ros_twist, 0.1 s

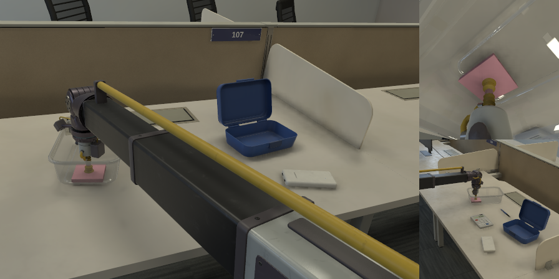R 861 -540 14, 0 0 -100, 10 -99 0, 0. Camera 292 134 544, 31 -84 -44, -92 -37 7

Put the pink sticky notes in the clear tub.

twist: {linear: {x: 0.000, y: 0.000, z: 0.000}, angular: {x: 0.00, y: 0.00, z: 0.00}}
gripper: {position: 0.040}
